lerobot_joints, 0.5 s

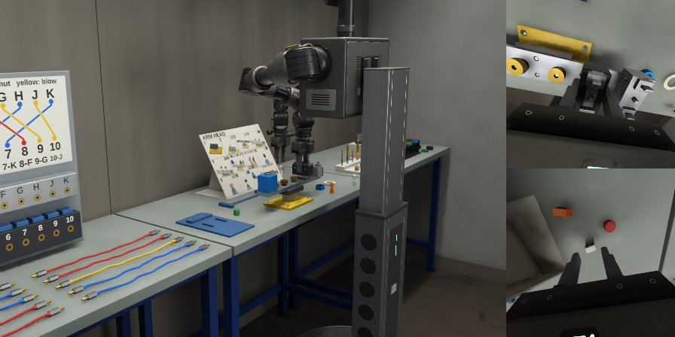R joints 81 31 -124 61 -52 11 -55, 592 -380 79, 0 0 -100, 1 -100 0, 39. L joints 79 -22 -115 100 -71 -13 31, 283 -91 126, 0 0 -100, -1 -100 0, 40. Torso joints 933. Base. Camera -867 1745 613, 59 -77 -22, -79 -61 -1
{"right_j1.pos": 81.0, "right_j2.pos": 30.6, "right_j3.pos": -123.7, "right_j4.pos": 60.7, "right_j5.pos": -52.2, "right_j6.pos": 10.6, "right_j7.pos": -54.5, "right_grip.pos": 35, "left_j1.pos": 79.3, "left_j2.pos": -22.2, "left_j3.pos": -115.3, "left_j4.pos": 99.6, "left_j5.pos": -71.0, "left_j6.pos": -13.3, "left_j7.pos": 31.3, "left_grip.pos": 36, "t1.pos": 933.1, "forward.pos": 0.0, "left.pos": 0.0, "turn_left.pos": 0.0}

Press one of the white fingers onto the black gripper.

{"right_j1.pos": 81.0, "right_j2.pos": 30.6, "right_j3.pos": -123.7, "right_j4.pos": 60.8, "right_j5.pos": -52.2, "right_j6.pos": 10.6, "right_j7.pos": -54.5, "right_grip.pos": 35, "left_j1.pos": 78.2, "left_j2.pos": -22.1, "left_j3.pos": -116.3, "left_j4.pos": 98.4, "left_j5.pos": -70.2, "left_j6.pos": -14.0, "left_j7.pos": 30.2, "left_grip.pos": 27, "t1.pos": 933.2, "forward.pos": 0.1, "left.pos": 0.0, "turn_left.pos": 0.0}
